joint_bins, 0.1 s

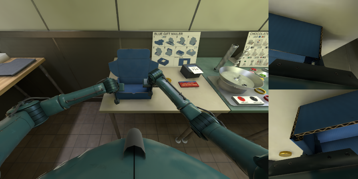R joints 43 11 -40 75 19 -81 34, 614 -109 19, 47 1 -88, -2 100 1, 9. L joints 56 30 -75 95 23 -71 68, 583 115 41, 66 0 -75, -1 100 0, 9. Torso joints 406. Base. Head 0 46. Camera 110 0 515, 70 0 -72, 0 -100 0

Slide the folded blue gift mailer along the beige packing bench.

137 122 129 108 129 136 122 18 131 122 130 113 132 134 121 17 128 128 128 128 128 128
